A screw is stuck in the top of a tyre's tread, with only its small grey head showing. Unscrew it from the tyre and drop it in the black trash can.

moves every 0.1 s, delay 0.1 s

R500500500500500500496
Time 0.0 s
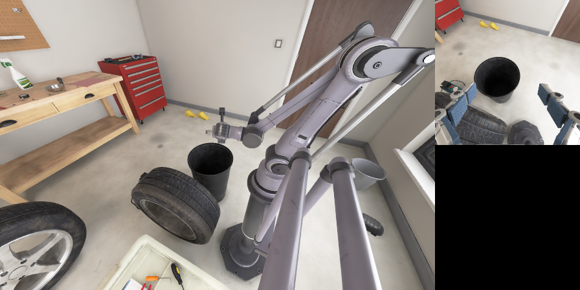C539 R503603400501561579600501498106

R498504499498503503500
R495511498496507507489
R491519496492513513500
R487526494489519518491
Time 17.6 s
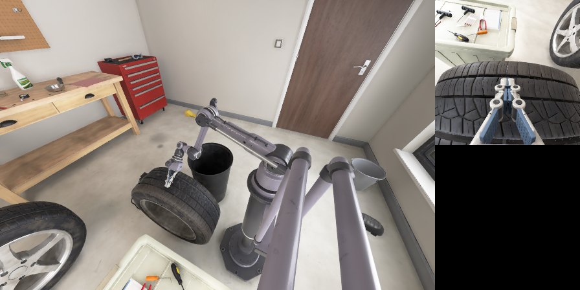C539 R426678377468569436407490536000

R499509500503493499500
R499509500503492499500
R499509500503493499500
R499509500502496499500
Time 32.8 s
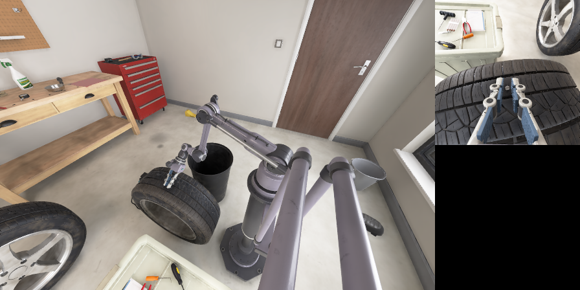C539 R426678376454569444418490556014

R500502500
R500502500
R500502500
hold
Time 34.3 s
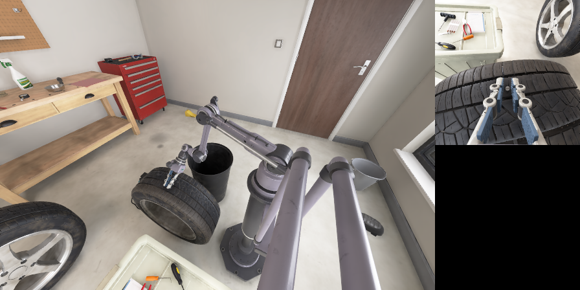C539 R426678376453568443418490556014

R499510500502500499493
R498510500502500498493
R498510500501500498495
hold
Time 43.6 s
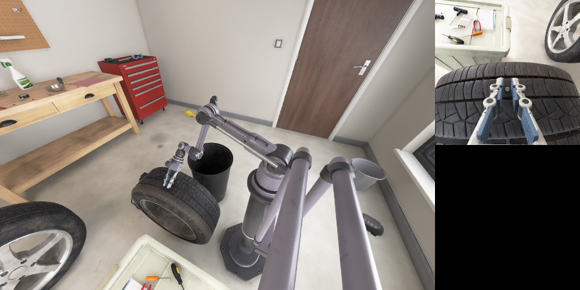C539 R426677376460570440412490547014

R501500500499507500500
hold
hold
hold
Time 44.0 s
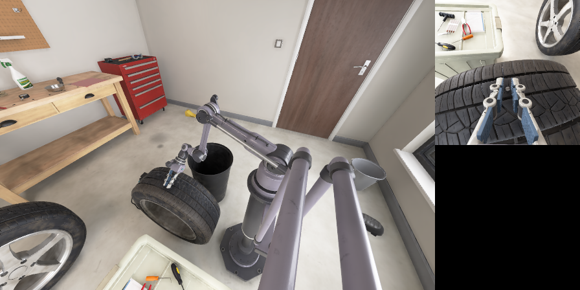C539 R426677376454569444418491557014

R499502500
R499503499
R499503499
R500503500
R500503501
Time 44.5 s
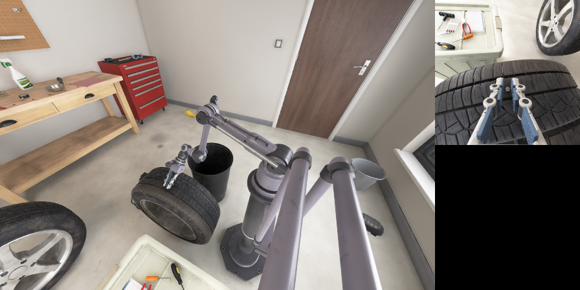C539 R426678376454569444418491557014

R499505501
R499507501
R499508500
R499509500
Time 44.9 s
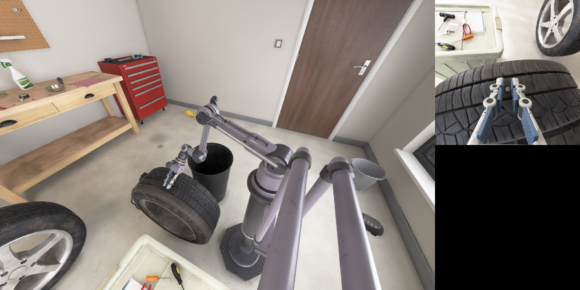C539 R426678376454568444418491556014

R499510500502500500493
R499510500502500499493
R499510500502500499493
R499510500502500499494
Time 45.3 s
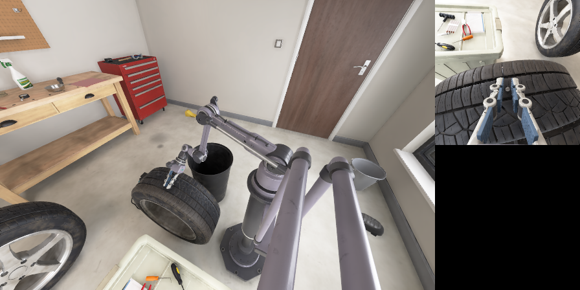C539 R426678376453568443418490557012

R499510500502501499495
R498510500502501498495
hold
R499510500502500499500
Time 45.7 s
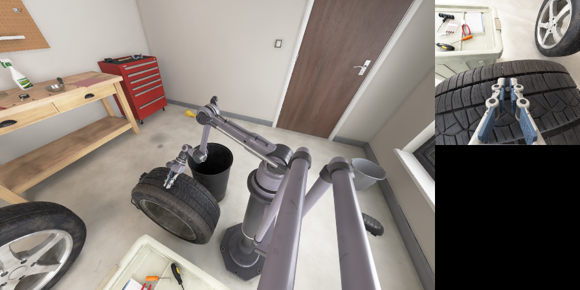C539 R426678376453568444418490557008

hold
hold
R499510500502496499500
R499510500502492498500
R499510500503491498500
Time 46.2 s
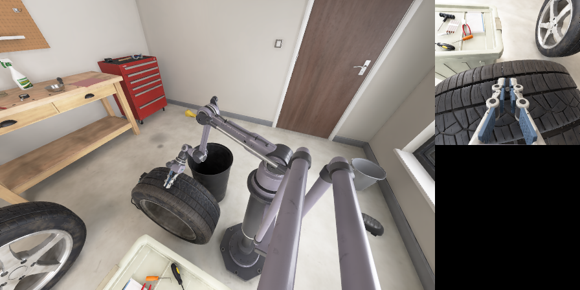C539 R426678376453568443418490556007

R499510500503491499500
R499510500503491498500
R500510501503492498500
R501510503503495499500
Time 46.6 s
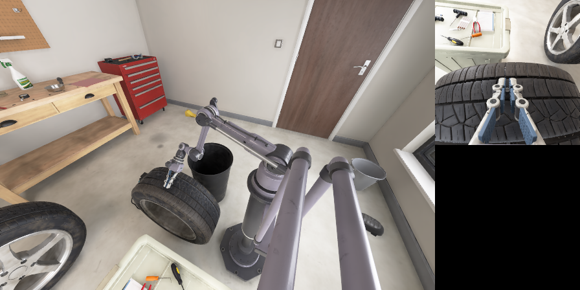C539 R425678375462568437410490543003

hold
hold
R501505503
R501501502503501498508
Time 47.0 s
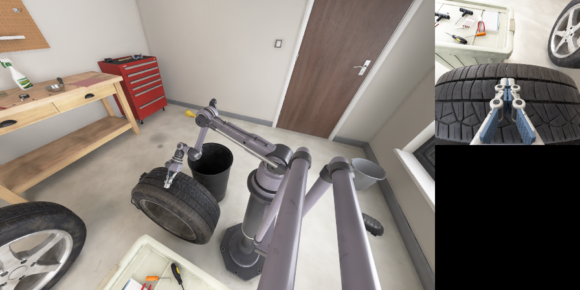C539 R425678375465568436408490539000

R502498502501503499500
R502496503498506501500
R501496502496509502500
R501498501495510503500
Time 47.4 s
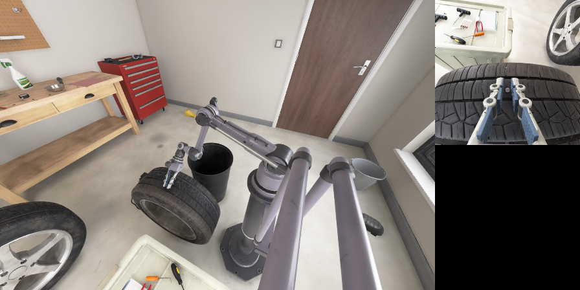C539 R426678376462568437410490543014

R501500501495510503500
R501501501495510503500
R500503501497506502500
R500504501
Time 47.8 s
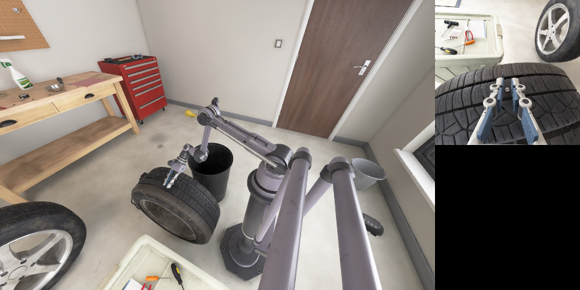C539 R426677376450562439419490557014

R500503500
R500502499
R499503499
R499505500
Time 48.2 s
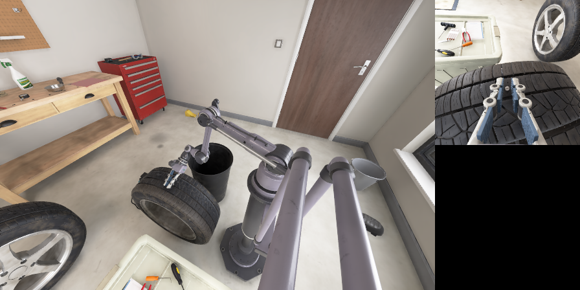C539 R426678377448561440420490559014

R499507500
R499509500
hold
R499510499
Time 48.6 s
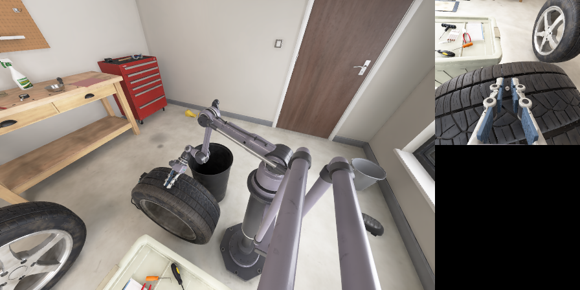C539 R426678377448560439420490559014

hold
hold
R498510499502500498496
hold
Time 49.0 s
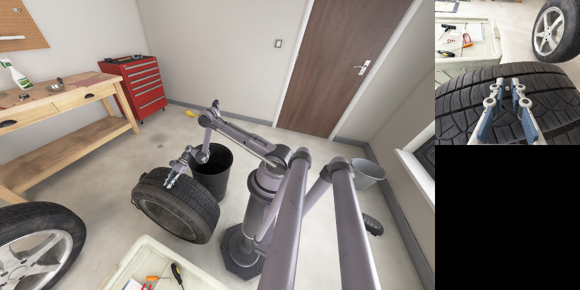C539 R426678377448559439420490559014

hold
hold
R499510499502500499490
hold
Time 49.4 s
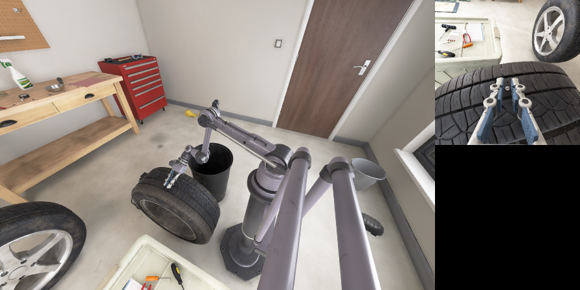C539 R426678377448559439420490559012

R498510499502500498500
hold
hold
hold
hold
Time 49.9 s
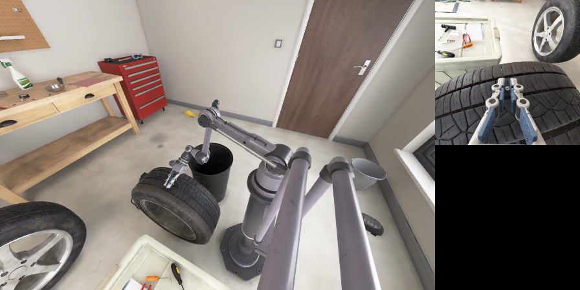C539 R426678377448559439420490559008

R500500500500500500500
hold
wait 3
R499501500501500499500
R499502500502500499500
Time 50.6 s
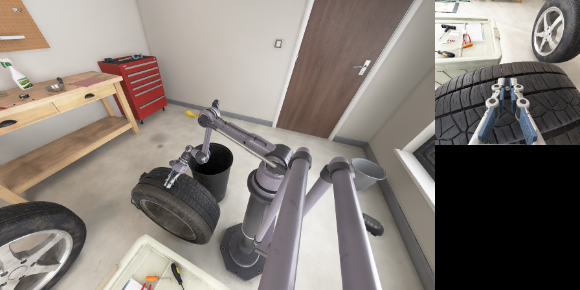C539 R426678377448559439420490559008

R499504500
R498506500501500499500
R498507500
R498509500
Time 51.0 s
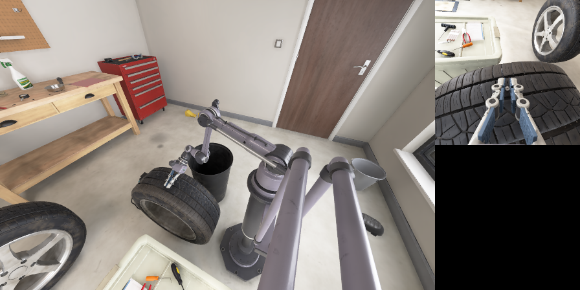C539 R426678377448560439420490559008

hold
R498510500
hold
hold
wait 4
